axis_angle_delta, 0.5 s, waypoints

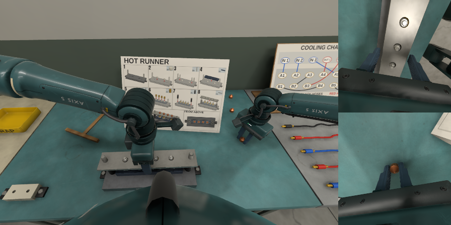R 435 -317 15, 0 0 -100, 86 51 0, 20. L 314 53 107, 0 0 -100, -100 -1 0, 65. Base. Camera 110 -3 507, 70 -2 -71, -3 -100 0

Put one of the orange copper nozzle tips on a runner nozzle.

right position: -1.2 3.2 5.2; rotation: 0.01 -0.02 1.00 2.3; gripper: 0.0
left position: 2.5 1.9 4.4; rotation: -0.55 -0.06 0.83 7.0; gripper: 3.9
base: 0.0 0.0 0.0
